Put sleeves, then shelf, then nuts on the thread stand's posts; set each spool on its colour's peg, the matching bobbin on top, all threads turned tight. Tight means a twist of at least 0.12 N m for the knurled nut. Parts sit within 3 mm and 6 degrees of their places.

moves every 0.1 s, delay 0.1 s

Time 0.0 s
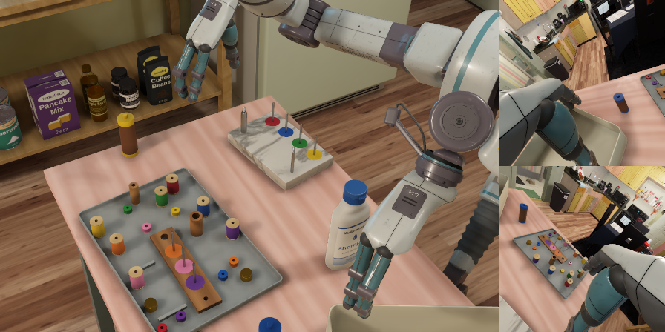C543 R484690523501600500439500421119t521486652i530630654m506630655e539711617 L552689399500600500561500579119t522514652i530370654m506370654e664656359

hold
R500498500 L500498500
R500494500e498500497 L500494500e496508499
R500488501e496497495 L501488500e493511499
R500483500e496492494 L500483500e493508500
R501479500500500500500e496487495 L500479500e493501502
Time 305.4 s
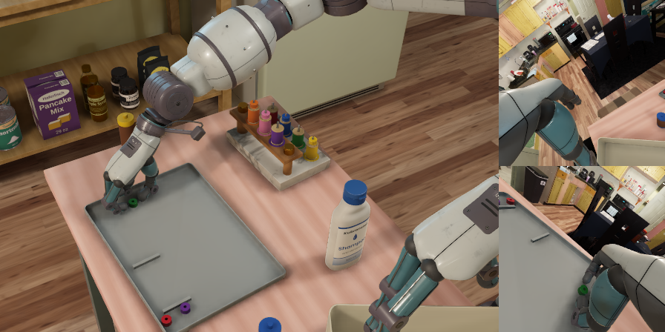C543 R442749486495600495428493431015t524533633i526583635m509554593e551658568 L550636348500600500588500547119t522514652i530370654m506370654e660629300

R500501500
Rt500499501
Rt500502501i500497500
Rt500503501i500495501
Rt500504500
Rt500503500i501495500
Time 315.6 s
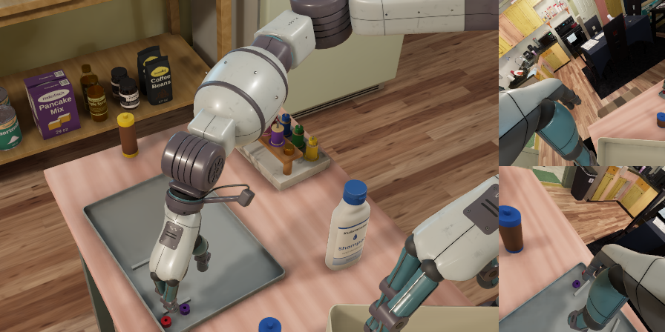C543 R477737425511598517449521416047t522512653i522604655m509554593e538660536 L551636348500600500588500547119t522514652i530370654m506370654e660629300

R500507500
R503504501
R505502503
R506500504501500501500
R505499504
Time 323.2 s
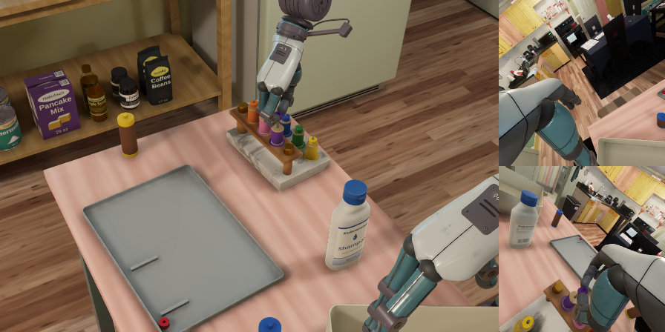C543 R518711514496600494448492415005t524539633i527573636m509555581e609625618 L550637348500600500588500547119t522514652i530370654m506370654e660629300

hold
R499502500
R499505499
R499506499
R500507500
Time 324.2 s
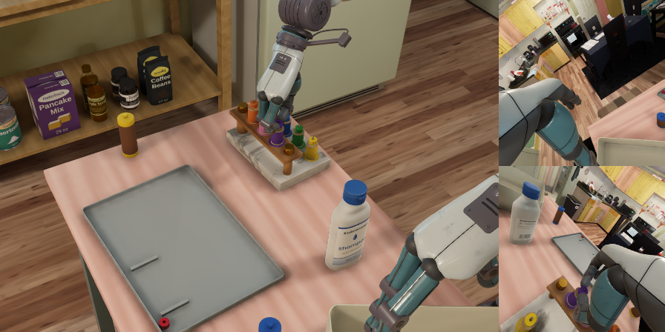C543 R518717514496600493448492415005t524539633i527573636m509555581e607625617 L551636348500600500588500547119t522514652i530370654m506370654e660629300

Rt502504498i500497498
hold
R500501501
Rt501502499
R500500500t500501500i500499500
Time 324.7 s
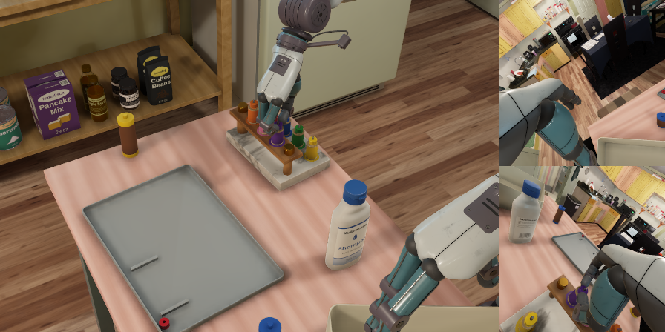C543 R518718514496600494448492415005t525539633i527573635m509555581e607625617 L551636348500600500588500547119t522514652i530370654m506370654e660629300

R500499500t499500500i500500501
R500499500t500499500i500501500
Rt500499500
Rt500499500i500501499
R500499500t500497500i500503500
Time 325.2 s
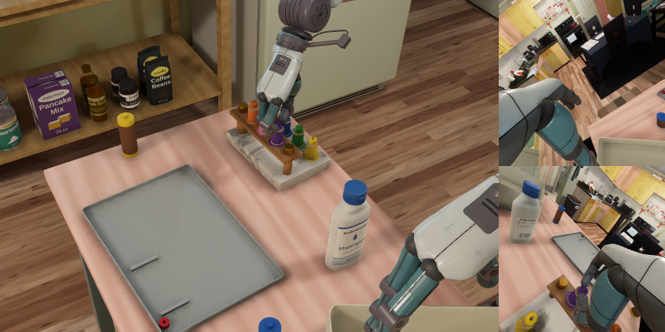C543 R518717514496600494448492415007t524537633i527575636m509555581e607625617 L551636348500600500588500547119t522514652i530370654m506370654e660629300

R500492500t500492501i499509499m500500503
R500483499t500491501i499511500m500500507
R499468496500501500500t500490500i499511500m500500508
R496458490t499491504i498510501m500500507
R489468475501502499500t498490510i498510507m500500505
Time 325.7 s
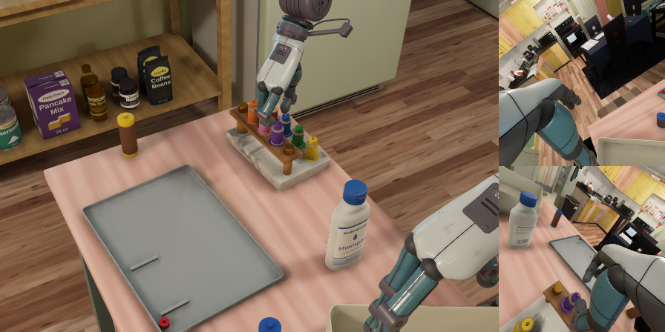C543 R517708513496600494447492416025t524526634i525588635m509554589e608624618 L550636348500600500588500547119t522514652i530370654m506370654e660629300

R481488460502503498500t496490514i496511512
R476507451503504497500t498491514i497511516
R475516449503504497500t500493509i499507511
R476519450503504498500t502497505i500503506
R477517451503505498500t500500502e449526464
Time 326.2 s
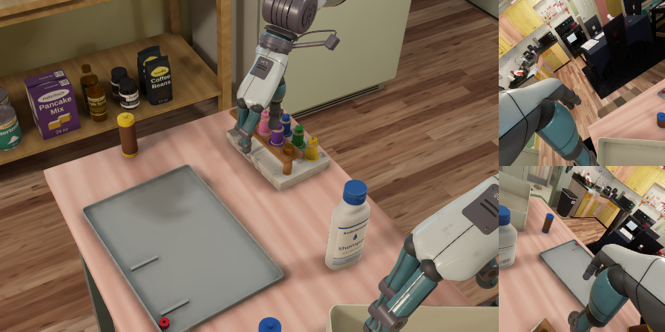C543 R508706492501600498442499419048t522511652i521604653m509554592e590633609 L550637348501600500588500547119t522514652i530370654m506370654e660629300

R478517451504505498500t502501501e451522462
R477518450504505498500
R477521449504505498500t499500500
R476520449503505498500
R476519450503505498500
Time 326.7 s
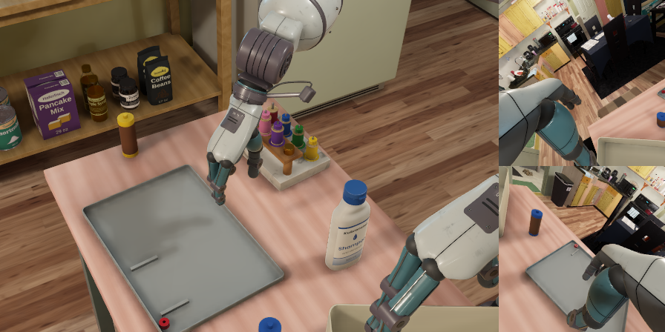C543 R495716463507600505434508425047t522512654i521605655m509554592e561648583 L550636348500600500588500547119t522514652i530370654m506370654e660629300

R477519451504505498500
R477518451504504498500
R477518450503504498500e470514445
R476519450503504498500e474512444
R476519451503504498500e477512443
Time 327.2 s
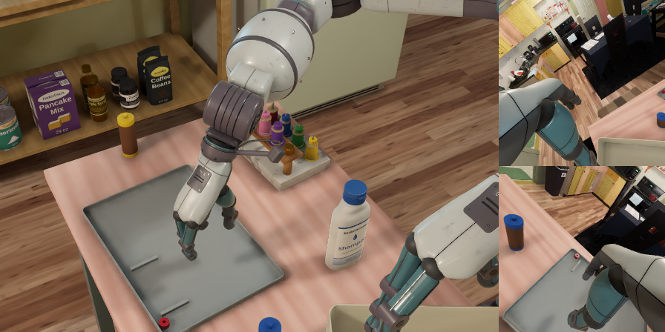C543 R485725440512599510430516431047t522512654i521605655m509554592e547656561 L551636348500600500588500547119t522514652i530370654m506370654e660629300

R478520452503504499500e481512443
R480520456502503499500e485511446
R485517469501502500500
R492516485501501501500
R498512497
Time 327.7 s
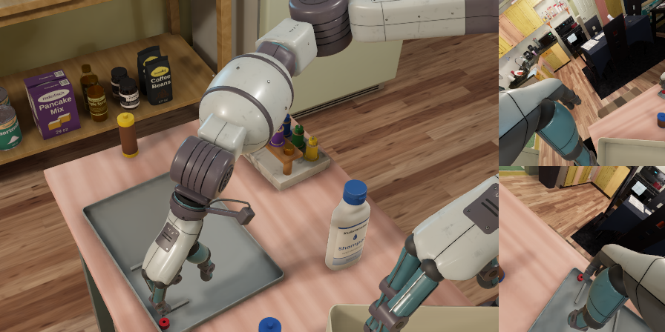C543 R476734419516598513427521435047t522512654i521605655m509554592e538661533 L550636348500600500588500547119t522514652i530370654m506370654e660628300

hold
hold
R500501500
hold
R499503499
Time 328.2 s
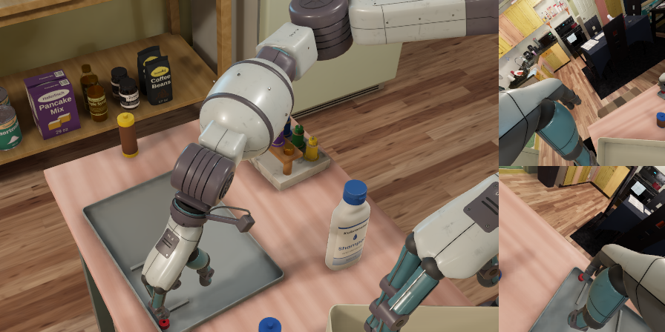C543 R475736419515598514426521435047t522512654i521605655m509554592e538663531 L551636348500600500588500547119t522514652i530370654m506370654e660629300

R499505500
R500506501
R500504501
R500502500
hold
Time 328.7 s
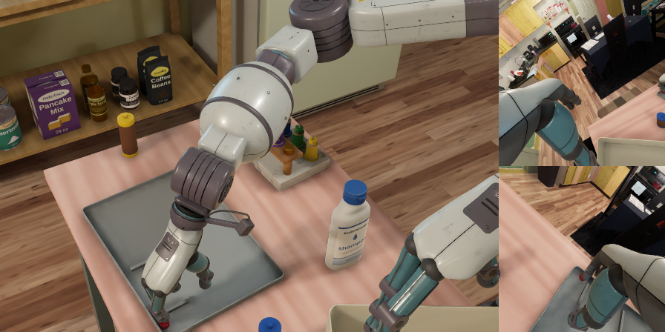C543 R475738419515598514426520435047t522512654i521604655m509554592e538664531 L551636348500600500588500547119t522514652i530370654m506370654e660629300

hold
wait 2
R503501502
R506501504
R508501506i500499500
R509501507
